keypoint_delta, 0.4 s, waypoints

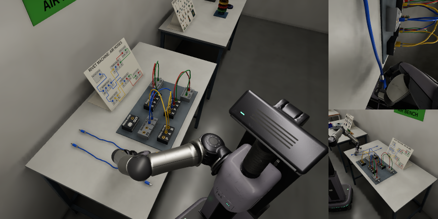R -23 1082 555, 61 72 -33, 53 -6 85, 2, tips 15 29 89, 15 49 91, 6 38 52, -8 36 47. Base. Camera 1118, 3 76 65, 100 -4 0

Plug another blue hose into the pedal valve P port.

R486467472539490584531475573t502517489i504483488m500500500r500500500 B500500500
